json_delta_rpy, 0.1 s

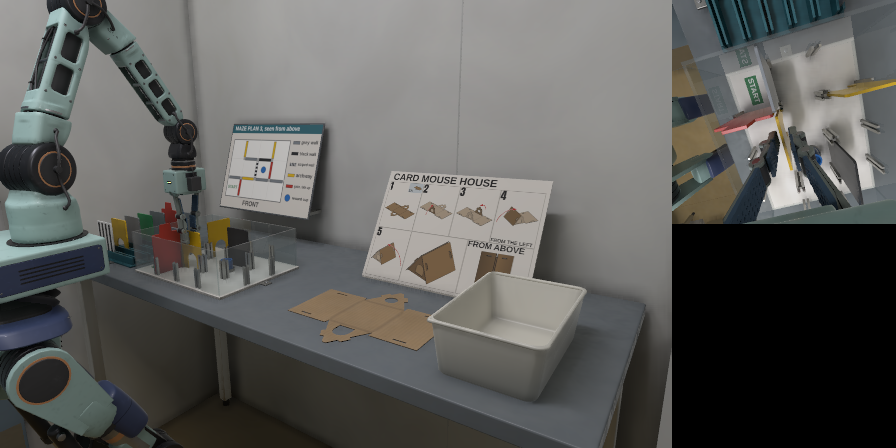R 390 23 107, 0 1 -100, 100 0 0, 19. Base. Camera -366 -1081 427, 77 60 -23, 61 -79 -2

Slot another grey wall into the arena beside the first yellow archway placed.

{"arm": {"position": {"x": 0.0, "y": 0.0, "z": 11.0}}}
